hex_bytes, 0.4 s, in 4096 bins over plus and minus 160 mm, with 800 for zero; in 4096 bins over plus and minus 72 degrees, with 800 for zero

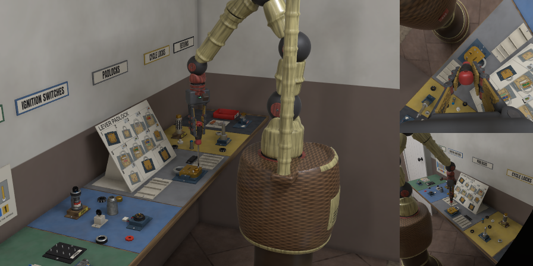R -10 688 1965, 1 100 -1, -91 1 -42, 31. Base. Camera 892, 0 34 94, 100 0 0

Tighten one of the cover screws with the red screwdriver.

7E780C7FA7FE7FF2DBD60800800800
